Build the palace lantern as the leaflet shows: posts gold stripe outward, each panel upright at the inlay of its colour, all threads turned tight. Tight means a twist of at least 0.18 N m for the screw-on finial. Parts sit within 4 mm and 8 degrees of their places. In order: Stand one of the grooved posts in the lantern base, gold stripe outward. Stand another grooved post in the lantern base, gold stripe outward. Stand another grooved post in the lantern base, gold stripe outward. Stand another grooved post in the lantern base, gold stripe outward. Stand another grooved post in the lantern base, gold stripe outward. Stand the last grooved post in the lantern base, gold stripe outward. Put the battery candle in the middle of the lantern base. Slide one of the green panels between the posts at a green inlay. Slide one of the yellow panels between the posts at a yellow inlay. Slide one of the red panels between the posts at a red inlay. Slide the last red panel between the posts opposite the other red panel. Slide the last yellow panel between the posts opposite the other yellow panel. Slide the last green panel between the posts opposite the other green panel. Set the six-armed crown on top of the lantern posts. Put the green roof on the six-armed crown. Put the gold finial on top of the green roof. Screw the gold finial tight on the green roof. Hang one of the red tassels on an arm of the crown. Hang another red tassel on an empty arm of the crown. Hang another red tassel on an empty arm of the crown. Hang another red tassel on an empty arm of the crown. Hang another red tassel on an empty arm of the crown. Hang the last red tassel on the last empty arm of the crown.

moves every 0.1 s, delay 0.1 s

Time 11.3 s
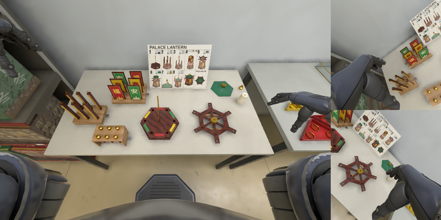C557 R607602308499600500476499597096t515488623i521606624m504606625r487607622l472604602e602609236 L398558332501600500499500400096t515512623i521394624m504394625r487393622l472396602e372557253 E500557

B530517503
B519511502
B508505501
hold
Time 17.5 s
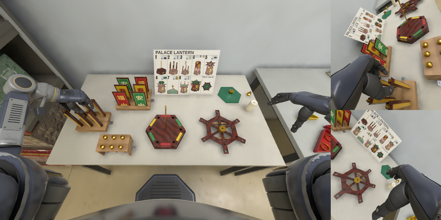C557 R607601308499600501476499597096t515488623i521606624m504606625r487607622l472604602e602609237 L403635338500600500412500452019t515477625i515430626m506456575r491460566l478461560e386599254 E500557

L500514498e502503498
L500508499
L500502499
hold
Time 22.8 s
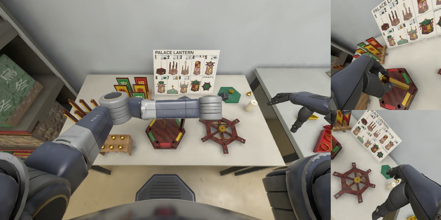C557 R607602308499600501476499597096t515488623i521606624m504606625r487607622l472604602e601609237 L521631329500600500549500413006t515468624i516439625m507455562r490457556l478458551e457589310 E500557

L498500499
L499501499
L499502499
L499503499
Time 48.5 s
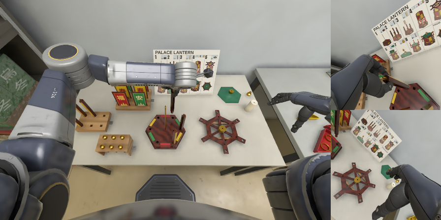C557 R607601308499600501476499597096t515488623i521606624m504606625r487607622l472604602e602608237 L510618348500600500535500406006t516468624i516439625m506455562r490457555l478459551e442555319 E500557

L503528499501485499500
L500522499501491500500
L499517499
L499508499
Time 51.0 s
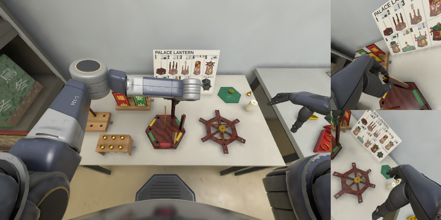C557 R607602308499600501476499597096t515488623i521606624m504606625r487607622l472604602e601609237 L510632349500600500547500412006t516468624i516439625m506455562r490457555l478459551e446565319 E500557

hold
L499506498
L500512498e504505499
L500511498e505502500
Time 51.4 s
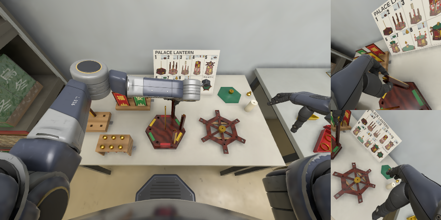C557 R607602308499600501476499597096t515488623i521606624m504606625r487607622l472604602e601609237 L510635348500600500547500412006t516468624i516439625m506455562r490457555l478459551e447566318 E500557

L500507499501500500500e505501500
L499504499e501504499
Le500503499
hold
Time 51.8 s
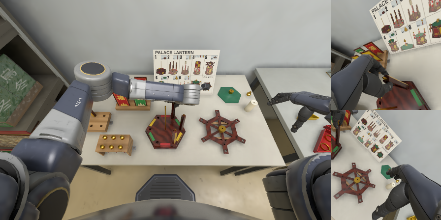C557 R607602308499600501476499597096t515488623i521606624m504606625r487607622l472604602e601609237 L510638348499600501547501412006t516468624i516439625m506455562r490457555l478459551e447568318 E500557

hold
Lt501488496i502512496
Lt500496499i500504499
Lt500501500i500499500
Lt500502500i500498500
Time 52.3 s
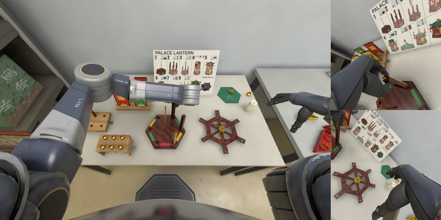C557 R607602308499600501476499597096t515488623i521606624m504606625r487607622l472604602e601609237 L510638348499600501547501412007t516469624i516438625m506455562r490457555l478459551e447568318 E500557

Lt500503500i500497500
Lt500504500i500496500
Lt500507500i500493500m500501505r500502504l500500503
Lt499505500i499495500m500502507l500501503
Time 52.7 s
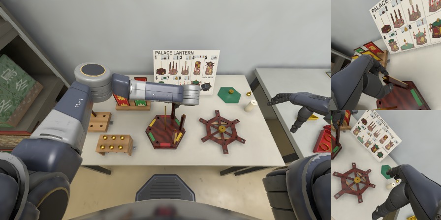C557 R607602308499600501476499597096t515488623i521606624m504606625r487607622l472604602e601609237 L510638348499600501547501412014t516474624i516433625m506455563r490457556l478459551e447568318 E500557

Lm500501508r500502507l501502506
Li499499500m500500506r500500504l500501503
L499497499t500501500m500500502r500500502l500500503
L499486499m500500502r500500502l500500502
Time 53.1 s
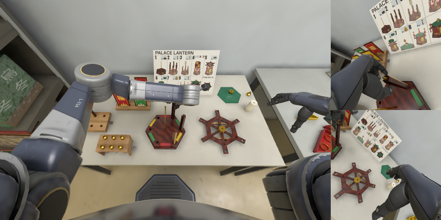C557 R607602308499600501476499597096t515488623i521606624m504606625r487607622l472604602e601609237 L510638348499600501547501412019t515477624i515429625m506456572r490459562l478460557e447568318 E500557

L497475499m500500502
L488471499500501500500r500500502e486484502
L476473500500502500500m500500502r500500502l501500501e474483501
L461482501500505500500e457486497
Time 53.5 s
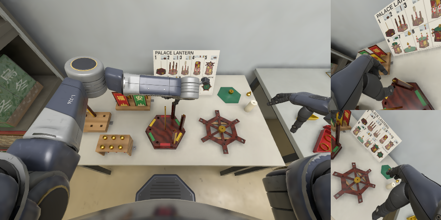C557 R607602308499600501476499597096t515488623i521606624m504606625r487607622l472604602e601609237 L505626348499600501545501411019t515477624i515429625m506457574r490459564l478460558e440561319 E500557

L449491501500507500500e447488492
L444497501500507500500r500501501l500501501e442490486
L444500501499507500500e442494480
L445500502499507500500e445493475
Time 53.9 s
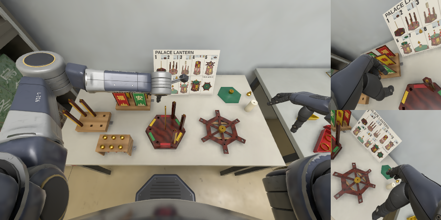C557 R607602308499600501476499597096t515488623i521606624m504606625r487607622l472604602e602609237 L482624350500600501535501407019t515477624i515429625m506457574r490460566l479461560e416557313 E500557

L445500501500506500500e448492470
L445500501500506500500e450492465
L444501501500506500500e454491461
L444500502500506500500e460490459
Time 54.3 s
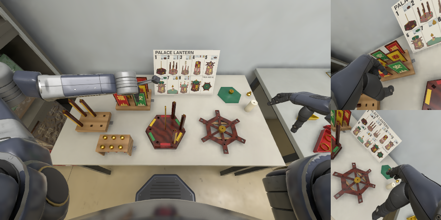C557 R607602308499600501476499597096t515488623i521606624m504606625r487607622l472604602e602609237 L455624351500600500525501403019t515477624i515429625m506457574r490460566l479461560e393553298 E500557

L445500501500506500500e466490458
L445500501500506500500e471491457
L445500501500506500500e475491457
L445500502500506500500e480490459
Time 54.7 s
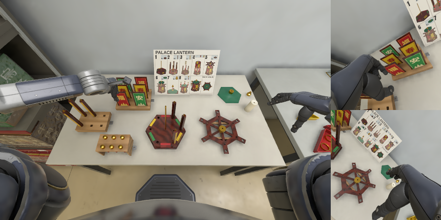C557 R607602308499600501476499597096t515488623i521606624m504606625r487607622l472604602e602609237 L434625353500600500517500401019t515477624i515429625m506457574r490460566l479461560e379548279 E500557

L445500502500506500500e485489463
L445500501500506500500e490488468
L445500501500506500500e493489473
L446502501500508500500e495494478
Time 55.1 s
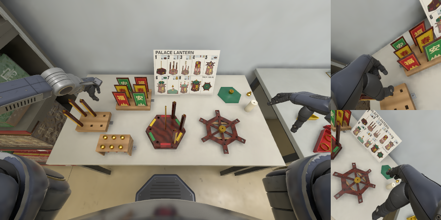C557 R607602308499600501476499597096t515488623i521606624m504606625r487607622l472604602e602609237 L409625354500600500508500400019t515477624i515429625m506457574r490460566l479461560e374543265 E500557

L447503502500509500500e495502481
L454509501500507500500e496512488
L465516500
L481522500
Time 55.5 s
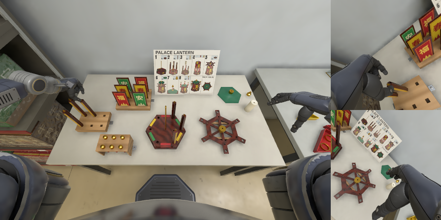C557 R607601308499600501476499597096t515488623i521606624m504606625r487607622l472604602e602609237 L389629355500600500499500400019t515477624i515429625m506457574r490460566l479461560e373547259 E500557

L495525500
L501522499500501501500
L501516499
L500508499
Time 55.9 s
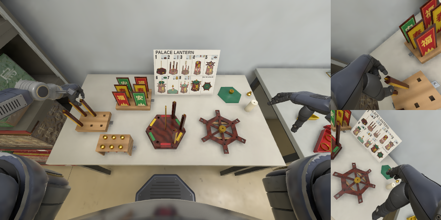C557 R607601308499600501476499597096t515488623i521606624m504606625r487607622l472604602e602609237 L388638355500600500498500400019t515477624i515429625m506457574r490460566l479461560e372554260 E500557

hold
hold
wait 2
L501499499
L502499499
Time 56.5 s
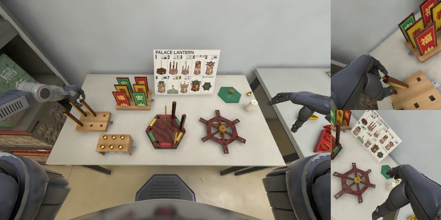C557 R607601308499600501476499597096t515488623i521606624m504606625r487607622l472604602e602609237 L388639355500600500498500400019t515477624i515429625m506457574r490460566l479461560e372555260 E500557

hold
Le500497502
hold
hold
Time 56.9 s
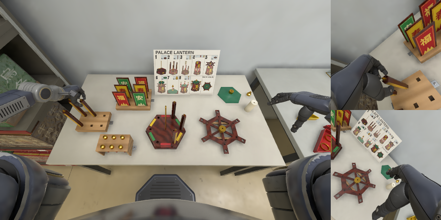C557 R607602308499600501476499597096t515488623i521606624m504606625r487607622l472604602e602609237 L388639355500600500498500400019t515477624i515429625m506457574r490460566l479461560e372554260 E500557

Lt500497500i500504500
Lt500496500i500505500
Li500505500
Lt500497500i500505500
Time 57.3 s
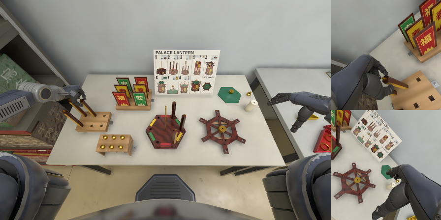C557 R607602308499600501476499597096t515488623i521606624m504606625r487607622l472604602e602609237 L388639355500600500498500400013t515474624i515434625m506457574r490460566l479461560e372554260 E500557

Lt499497500i500505500
Lt499497500i500505500
Lt500497500i501506500
Lt500496500i500504500
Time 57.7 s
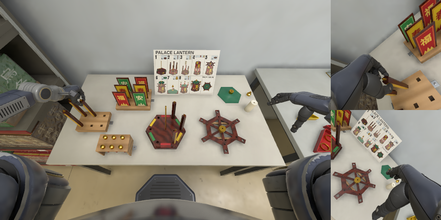C557 R607602308499600501476499597096t515488623i521606624m504606625r487607622l472604602e602609237 L388639355500600500498500400009t515471624i515438626m506457574r490460566l479461560e372554260 E500557

Lt501495499i501506498m500500499r500500499l500499499
Lt501488497i502511496m500500497r500500497l501499498
L500498499t502483494i503517493l501500497
L500488499i503516494m500500497r500500497l501500497
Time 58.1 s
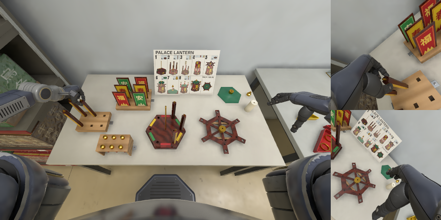C557 R607602308499600501476499597096t515488623i521606624m504606625r487607622l472604602e602609237 L388639355500600500498500400007t515470624i516440625m506457572r490460564l479461558e372554260 E500557

L502476498t502483495i503517494m500500497r500500497
L510472494500501500500m500500497r500500497l501500498e500481495
L522474490500502500500m500500497r500500497l500500498e501478496
L535482484500505500500e501481495
